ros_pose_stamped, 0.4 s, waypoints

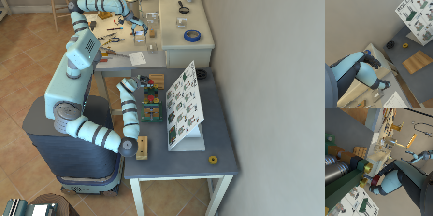R 481 80 192, 82 32 -48, -37 93 -1, 17, tips 13 18 105, 13 58 105, 5 38 53. L 397 393 293, 0 1 -100, -98 -18 0, 48, tips 13 -9 104, 17 -69 106, 4 -70 105. Base. Camera 585 -910 1113, -3 66 -75, 100 4 0
right_pose: {position: {x: 0.4809, y: 0.0801, z: 0.1920}, orientation: {x: -0.164, y: 0.844, z: 0.091, w: 0.502}}
right_gripper: {position: 0.0173}
right_thumb: {thumb_x: 0.0128, thumb_y: 0.0178, thumb_z: 0.1045}
right_index: {index_x: 0.0128, index_y: 0.0576, index_z: 0.1053}
right_middle: {middle_x: 0.0055, middle_y: 0.0377, middle_z: 0.0527}
left_pose: {position: {x: 0.3967, y: 0.3925, z: 0.2931}, orientation: {x: -0.767, y: 0.641, z: 0.003, w: 0.001}}
left_gripper: {position: 0.0484}
left_thumb: {thumb_x: 0.0127, thumb_y: -0.0086, thumb_z: 0.1044}
left_index: {index_x: 0.0173, index_y: -0.0694, index_z: 0.1056}
left_middle: {middle_x: 0.0037, middle_y: -0.0698, middle_z: 0.1052}
base: {forward: 0.0000, left: 0.0000, turn_left: 0.000}

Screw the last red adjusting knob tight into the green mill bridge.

right_pose: {position: {x: 0.4821, y: 0.0812, z: 0.1895}, orientation: {x: 0.039, y: 0.860, z: -0.031, w: 0.509}}
right_gripper: {position: 0.0022}
right_thumb: {thumb_x: 0.0132, thumb_y: 0.0303, thumb_z: 0.1020}
right_index: {index_x: 0.0148, index_y: 0.0449, index_z: 0.1019}
right_middle: {middle_x: 0.0055, middle_y: 0.0378, middle_z: 0.0527}
left_pose: {position: {x: 0.3966, y: 0.3926, z: 0.2932}, orientation: {x: -0.767, y: 0.641, z: 0.004, w: 0.001}}
left_gripper: {position: 0.0485}
left_thumb: {thumb_x: 0.0128, thumb_y: -0.0087, thumb_z: 0.1044}
left_middle: {middle_x: 0.0037, middle_y: -0.0699, middle_z: 0.1052}
